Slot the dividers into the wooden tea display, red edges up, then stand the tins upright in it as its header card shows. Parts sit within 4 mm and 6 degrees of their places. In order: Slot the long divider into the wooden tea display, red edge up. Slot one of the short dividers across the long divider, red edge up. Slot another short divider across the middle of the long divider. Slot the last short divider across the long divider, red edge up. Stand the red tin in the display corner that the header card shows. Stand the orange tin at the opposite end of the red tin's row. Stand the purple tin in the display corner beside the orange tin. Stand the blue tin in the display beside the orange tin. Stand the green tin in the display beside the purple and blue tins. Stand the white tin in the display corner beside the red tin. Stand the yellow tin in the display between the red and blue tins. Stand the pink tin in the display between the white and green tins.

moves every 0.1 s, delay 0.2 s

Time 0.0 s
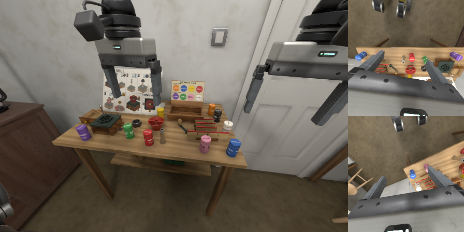C533 R554536297500600500407500537110e599493242 L475535315500600500407500536110e410485284 E521533

hold
B504500503
B513500511
B525500521
L500501502 B537501530
R500501502 B548502539
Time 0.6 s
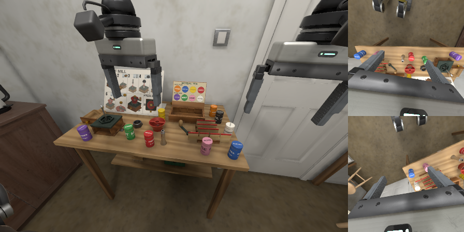C533 R554536297500600500407500537110e599493241 L475535315500600500407500536110e410485284 E521533

B555502546
B560503550
B563503552
L499500500 B563503552
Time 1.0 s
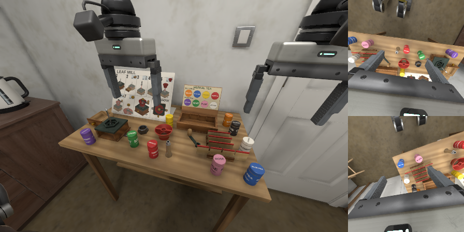C533 R554536297500600500407500537110e598493237 L475535315500600500407500536110e410485283 E521533

B560503549
B554503545
B546502539
B536501531
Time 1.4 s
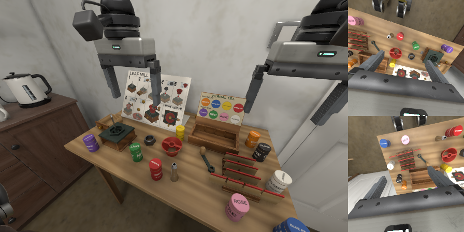C533 R554536297500600500407500537110e598493238 L475535314500600500407500536110e409485282 E521533

B525500521
B512500510
R500499498 L501500499
hold
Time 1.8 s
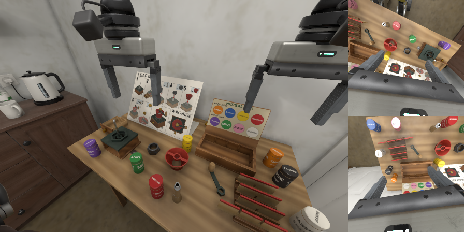C533 R554536297500600500407500537110e599493241 L475535314500600500407500536110e409485283 E521533

hold
L500500501
hold
hold
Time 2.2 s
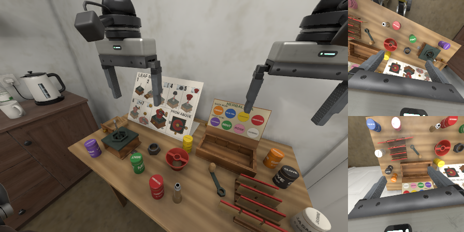C533 R554536297500600500407500537110e599493242 L475535315500600500407500536110e410485284 E521533

hold
E491507
E472522
E453537
E450540
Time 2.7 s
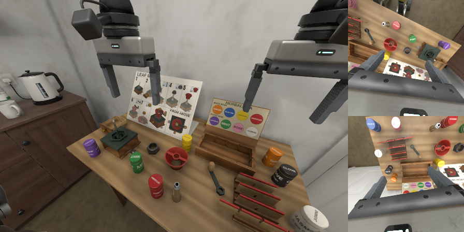C534 R553536298500600500406500535110e599493244 L474535314500600500406500535110e409484283 E520534

E464528
hold
hold
hold
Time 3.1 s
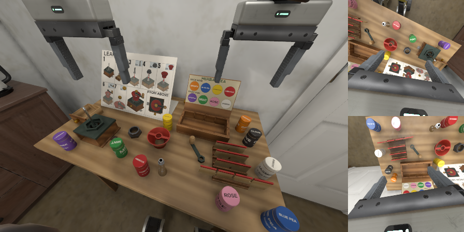C542 R538532308500600500401500517110e593489263 L457531309500600500401500517110e400481266 E509542

hold
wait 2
R503496494500501500460
R506492486500504500460
R508495476500512500460
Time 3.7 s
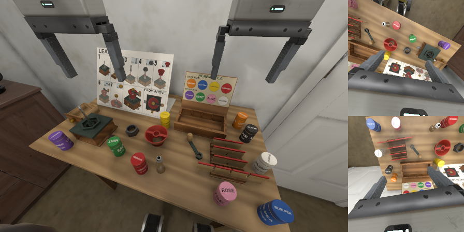C543 R537532309500600500401500516110e593489265 L456531309500600500401500515110e399481265 E509543

R507503469500520500460
R507513466500528500470e517496476
R506523466500533500500e516497476
R505532472499535500500e513501482
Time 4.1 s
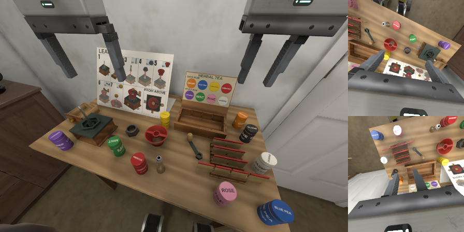C543 R540531299500600500405500532030e598488258 L456531309500600500401500515110e399481265 E509543

R504537480499536500500e510503489
R503540487500536500500e507503494
R502542490500536500500e504502498
R502543493500535500500e500502502
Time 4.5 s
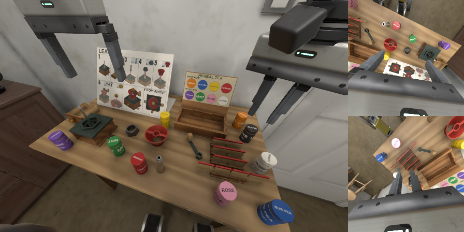C543 R542544287500600500434500575022e604487250 L456531309500600500401500515110e399481265 E509543

R501543495500535500500e497501506
R500544497500536501500e495501510
R500544498500534501500e493503515
R501541498500526500500e497512519
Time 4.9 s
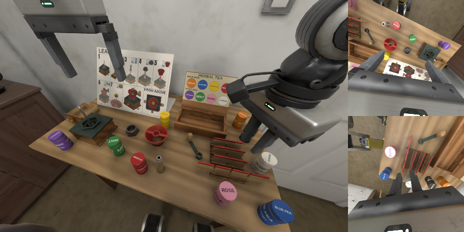C543 R543562284500600500481500598022e604488251 L456531309500600500401500515110e399481265 E509543

R501537499500518500500e502522521
R500529500500509500500e504523518
R500519500501503500500e502516512
R500509500
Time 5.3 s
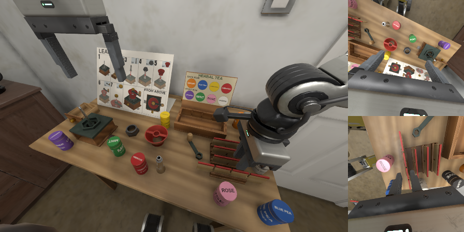C543 R543581283500600500521500598022e603493259 L456531309500600500401500515110e399481265 E509543

hold
hold
hold
R500507500e502509504
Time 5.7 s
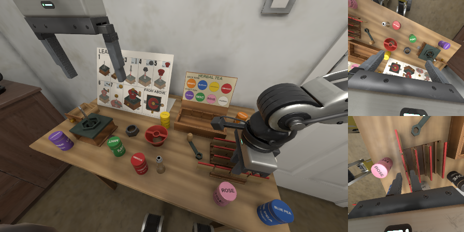C543 R543586283500600500524500597022e603498262 L456531309500600500401500515110e399481265 E509543

R500516501e503518509
R501524501e501519512
R500528500e500521514
R500523499e501521511
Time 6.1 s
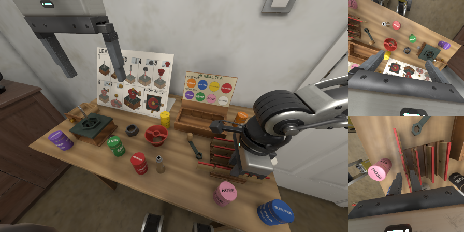C543 R543591283500600500524500597022e604501264 L456531309500600500401500515110e399481265 E509543

R500515500e502516506
R500506500500500500500e501508502
hold
R500500500
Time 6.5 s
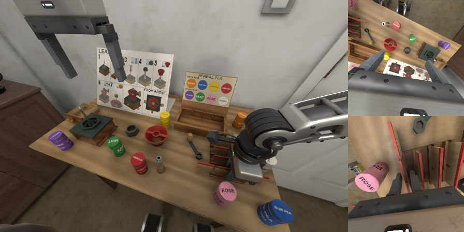C543 R543599283500600500524500597022e604509269 L456531309500600500401500515110e399480265 E509543

hold
R500500500500500500478
hold
hold
hold
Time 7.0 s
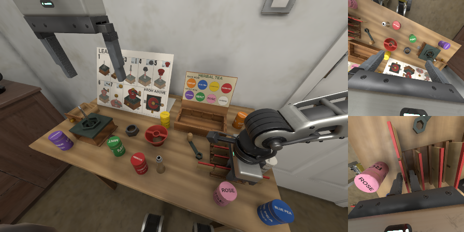C543 R543599283500600500524500597005e605510269 L456531309500600500401500515110e399481265 E509543

R500499500
R500493500
R500485501
R498476504
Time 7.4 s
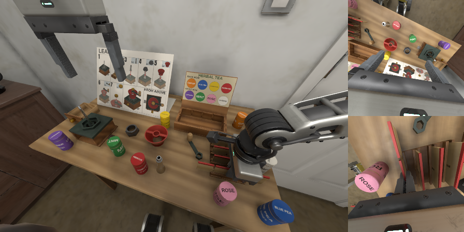C543 R543599283500600500524500597004e605510269 L456531309500600500401500515110e399481265 E509543

R496470509
R492469521500501500500
R489472533
R488477540499502500500
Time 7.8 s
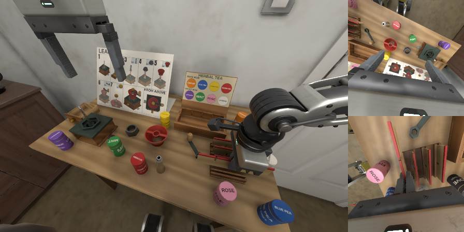C543 R542588286500600500524500597004e605505266 L456531309500600500401500515110e399481265 E509543

R488482543500502500500e480494515
R490487545500502500500e480497516
R492491547501502500500e480502517
R493496547501502500500e478506519
